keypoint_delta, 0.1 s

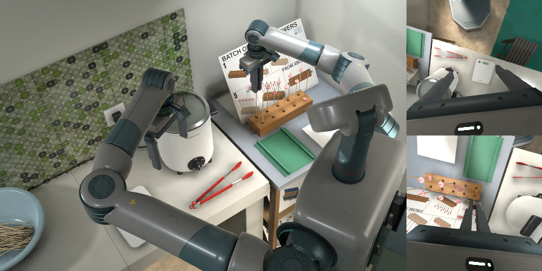R 105 1307 1435, -1 100 1, -80 0 -60, 11. L -181 1107 969, 0 100 0, -53 0 -85, 128. Base. Camera 1518, -6 74 68, 100 8 0

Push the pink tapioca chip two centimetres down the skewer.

R500514500501499499501499499 L500500501 B500500500
